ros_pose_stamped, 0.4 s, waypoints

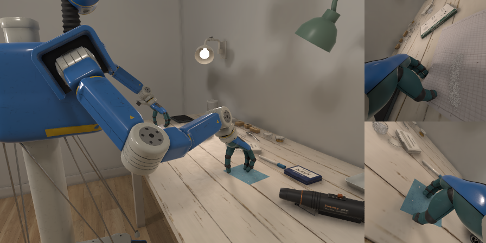R 577 -237 777, -8 -1 -100, 99 9 -8, 57, tips 15 11 124, 21 84 125, 4 83 125. L 428 484 774, 0 0 -100, -82 57 0, 47, tips 15 -15 124, 21 -76 125, 4 -77 125. Camera 169 -1019 1189, 25 94 -25, 96 -26 -4
right_pose: {position: {x: 0.5771, y: -0.2365, z: 0.7772}, orientation: {x: -0.674, y: -0.738, z: 0.030, w: 0.025}}
right_gripper: {position: 0.0573}
right_thumb: {thumb_x: 0.0155, thumb_y: 0.0111, thumb_z: 0.1240}
right_index: {index_x: 0.0210, index_y: 0.0836, index_z: 0.1249}
right_middle: {middle_x: 0.0042, middle_y: 0.0831, middle_z: 0.1250}
left_pose: {position: {x: 0.4278, y: 0.4835, z: 0.7743}, orientation: {x: -0.464, y: 0.886, z: -0.001, w: 0.002}}
left_gripper: {position: 0.0468}
left_thumb: {thumb_x: 0.0154, thumb_y: -0.0150, thumb_z: 0.1240}
left_index: {index_x: 0.0212, index_y: -0.0764, index_z: 0.1251}
left_middle: {middle_x: 0.0044, middle_y: -0.0771, middle_z: 0.1251}

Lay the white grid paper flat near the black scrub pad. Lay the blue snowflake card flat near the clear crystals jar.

right_pose: {position: {x: 0.5767, y: -0.2358, z: 0.7735}, orientation: {x: -0.674, y: -0.738, z: 0.033, w: 0.030}}
right_gripper: {position: 0.0577}
right_thumb: {thumb_x: 0.0155, thumb_y: 0.0110, thumb_z: 0.1240}
right_index: {index_x: 0.0210, index_y: 0.0823, index_z: 0.1255}
right_middle: {middle_x: 0.0046, middle_y: 0.0843, middle_z: 0.1258}
left_pose: {position: {x: 0.4268, y: 0.4831, z: 0.7698}, orientation: {x: -0.463, y: 0.887, z: 0.002, w: 0.000}}
left_gripper: {position: 0.0465}
left_thumb: {thumb_x: 0.0156, thumb_y: -0.0143, thumb_z: 0.1242}
left_index: {index_x: 0.0212, index_y: -0.0756, index_z: 0.1252}
left_middle: {middle_x: 0.0044, middle_y: -0.0767, middle_z: 0.1253}
